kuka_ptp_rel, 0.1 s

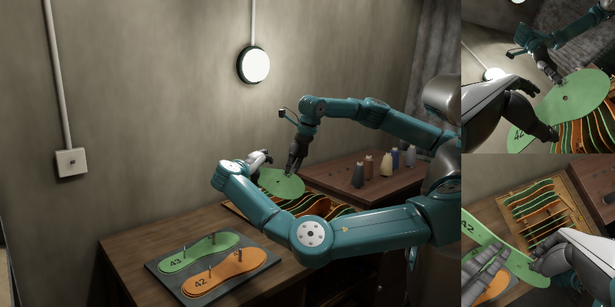R joints 119 3 -91 70 104 -87 155, 534 79 238, 7 69 -72, 13 -72 -68, 0, tips 15 38 124, 25 52 126, 5 52 125. L joints 76 36 -44 64 133 -72 -74, 597 139 234, 13 -71 -69, 1 70 -72, 87, tips 15 4 125, 24 -98 126, 7 -98 125. Torso joints 265. Base. Camera 115 996 614, 55 -78 -30, -81 -58 0

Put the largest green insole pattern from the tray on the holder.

L: PTP_REL {A1 0.07, A2 -0.36, A3 -0.14, A4 -0.06, A5 -0.40, A6 0.01, A7 -0.55}
L: GRIP(83.9)
L: SET_thumb({thumb_x 0.0, thumb_y -2.0, thumb_z 0.5})
L: SET_index({index_x 0.0, index_y 1.0, index_z 0.0})
L: SET_middle({middle_x 0.0, middle_y 1.4, middle_z -0.1})
